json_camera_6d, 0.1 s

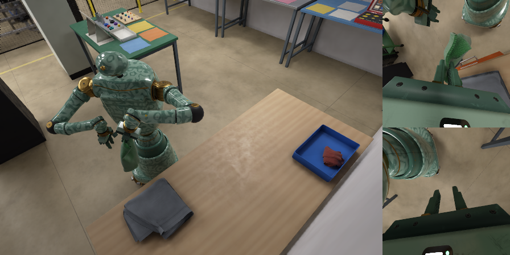R -530 113 1403, 6 66 75, -12 75 -65, 30. L -353 68 1132, -42 55 73, 90 37 24, 10. Base. Camera 1975, -6 -66 -75
{"right": {"position": [-0.530, 0.113, 1.403], "rotation": [0.992, 0.049, -0.120, -0.116, 0.752, -0.649], "gripper": 0.030}, "left": {"position": [-0.353, 0.068, 1.132], "rotation": [0.135, -0.752, 0.646, 0.899, 0.366, 0.238], "gripper": 0.010}, "base": [0.000, 0.000, 0.000]}

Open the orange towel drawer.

{"right": {"position": [-0.531, 0.113, 1.403], "rotation": [0.992, 0.049, -0.120, -0.116, 0.751, -0.650], "gripper": 0.030}, "left": {"position": [-0.354, 0.067, 1.132], "rotation": [0.139, -0.750, 0.647, 0.899, 0.369, 0.236], "gripper": 0.005}, "base": [0.000, 0.000, 0.000]}
